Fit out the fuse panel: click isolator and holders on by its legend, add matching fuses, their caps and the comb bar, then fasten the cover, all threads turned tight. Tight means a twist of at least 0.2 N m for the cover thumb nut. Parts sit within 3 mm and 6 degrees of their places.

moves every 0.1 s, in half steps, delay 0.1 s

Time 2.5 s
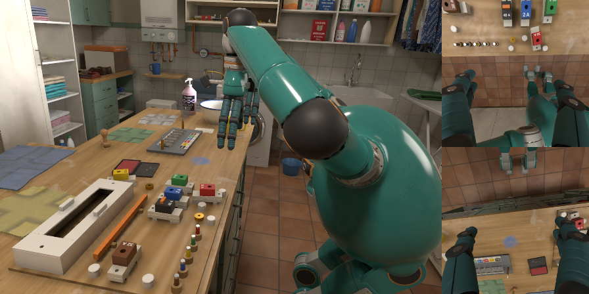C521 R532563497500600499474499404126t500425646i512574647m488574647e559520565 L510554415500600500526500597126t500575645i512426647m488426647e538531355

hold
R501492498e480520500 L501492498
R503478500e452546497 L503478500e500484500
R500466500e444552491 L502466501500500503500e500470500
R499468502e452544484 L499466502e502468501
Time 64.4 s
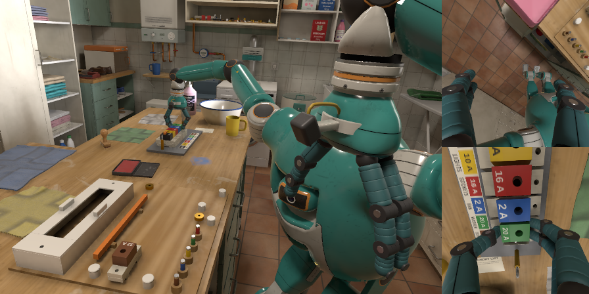C521 R455604584498600500402498519042t500470645i512529646m488529646e517533545 L535548321500600500455500589126t500575645i512426647m488426647e596524295

R500494500t500497500i500504500m500504500
R500486500t500487500i500512500m500512500
R500460500i500512500m500512500
R499432494m500510500
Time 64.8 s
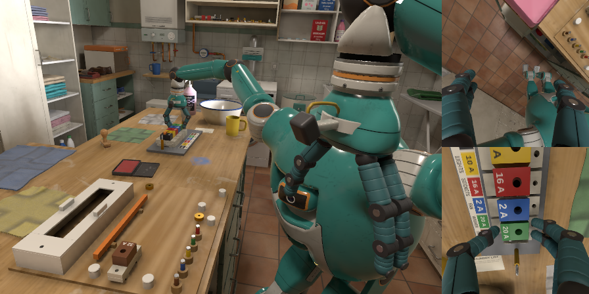C521 R455602584498600500402498519058t500462645i512537646m488537646e517533545 L535547321500600500455500589126t500575645i512426647m488426647e596524295

R501410471500494500500t500496500i500505500
R503402442501488498500t500498501
R502426410501484498500e540474497
R501460384498480499500
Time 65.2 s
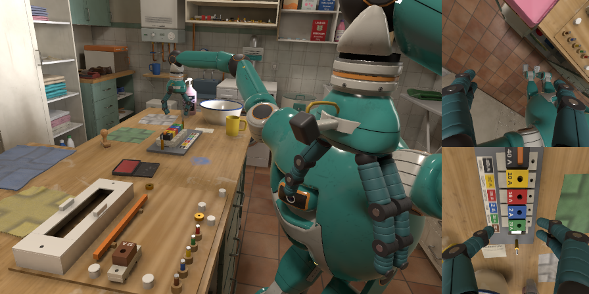C521 R455583576498600501401498513071t500455645i512543646m488544646e521528543 L535547321500600500455500589126t500575645i512426647m488426647e596524295

R500484371498478499500
R501496367498476499500
R501502364497474500500
R502502365497472500500
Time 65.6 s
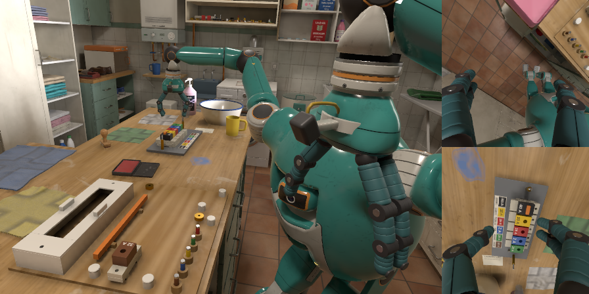C521 R455579548499600502400499496072t500455646i512544646m488544646e529524543 L535547321500600500455500589126t500575645i512426647m488426647e596524295

R501502367498470499500
R499502366498470499500
R501502364497468498500
R501502364496468499500e448518499
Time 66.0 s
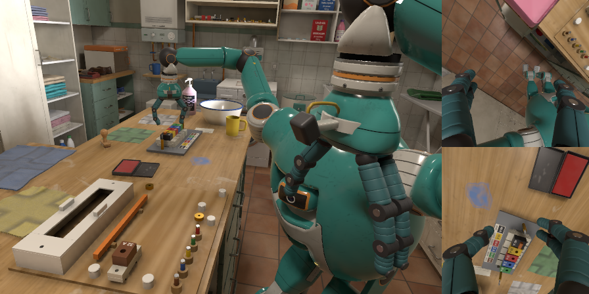C521 R456579520499600502403499475072t500455646i512544646m488544646e528523542 L535547321500600500455500589126t500575645i512426647m488426647e596524295

R501502367497466500500e434526496
R501500367498466499500
R501500367498466499500
R501500367498466499500
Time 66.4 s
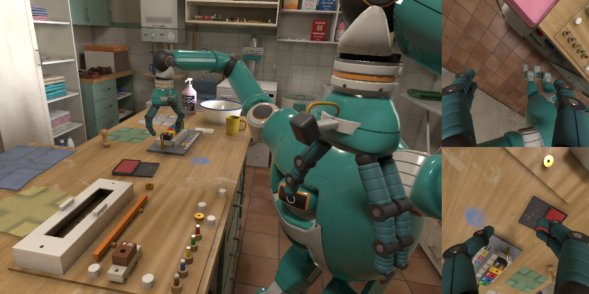C521 R456579491499600501413499451072t500455646i512544646m488544646e514528541 L535547321500600500455500589126t500575645i512426647m488426647e596524295

R501500367498464499500
R501502367498464499500
R499502366498466499500e372566411
R499500366498466499500e386552392
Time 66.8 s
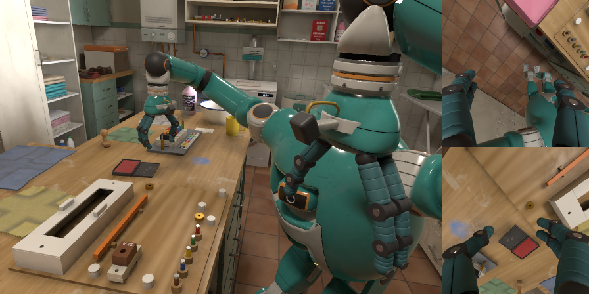C521 R457580462499600500428500430072t500455646i512544646m488544646e487541531 L535547321500600500455500589126t500575645i512426647m488426647e596524295

R502500365500466500500e411520385 Le500500500
R504502366500468500500e435488385 Le500502500
R504498366499468502500e452472386
R502500365499470502500e463474381
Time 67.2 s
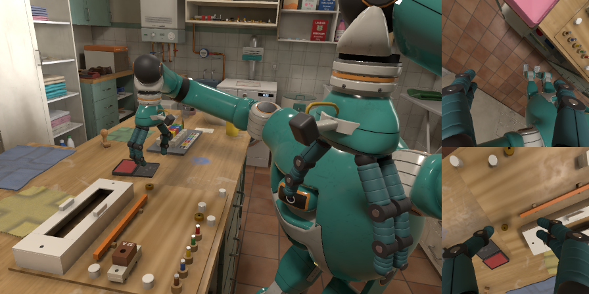C521 R457580434500600500447500415072t500455646i512544646m488544646e467546506 L535547321500600500455500589126t500575645i512426647m488426647e596524295

R502502365500472500500e473474378
R503502368500472500500e483478378
R503498368497474500500e491488377
R503502368497476500500e499500373
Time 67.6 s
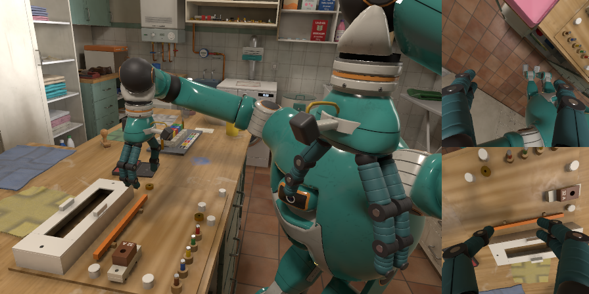C521 R458579405500600501467501406072t500455646i512544646m488544646e461540479 L535547321500600500455500589126t500575645i512426647m488426647e596524295

R502512370498478499500e509506373
R501526377500480500500
R501546404499486502500
R500564436497492500500
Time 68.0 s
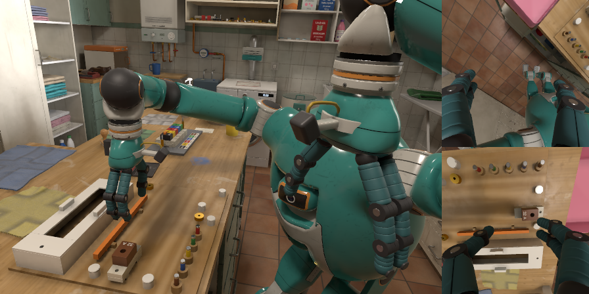C521 R458583378500600501482501402072t500455646i512544646m488544646e463540452 L535547321500600500455500589126t500575645i512426647m488426647e596523295

R498564466497496500500
R499552484
R498532496
R500514500
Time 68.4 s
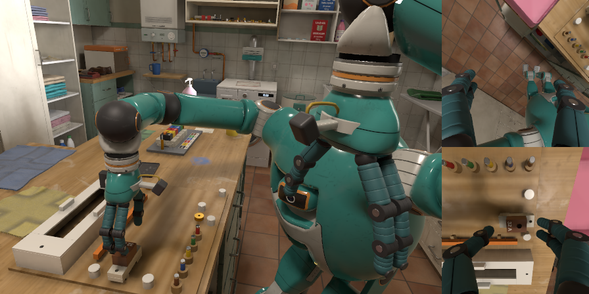C521 R458595371500600501484500401072t500455646i512544646m488544646e464547444 L535547321500600500455500589126t500575645i512426647m488426647e596524295

hold
hold
R500502500
hold
R500500500
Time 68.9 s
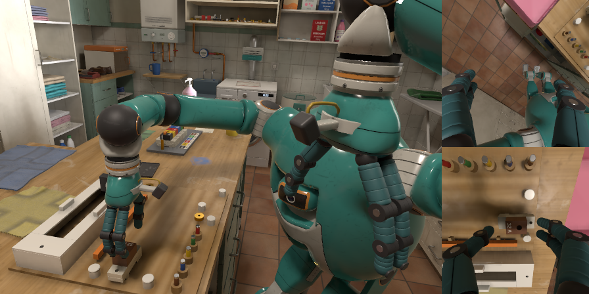C521 R458596371500600500484500401072t500455646i512544646m488544646e464548444 L535547321500600500455500589126t500575645i512426647m488426647e596524295

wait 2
R492508501500502500500t500508500i500491501m500491501
R484516501500504500500t500512500i500488501m500488501
R484520501500504500500t500512500i500488500m500488500
R492520501t500512500i500488500m500488500
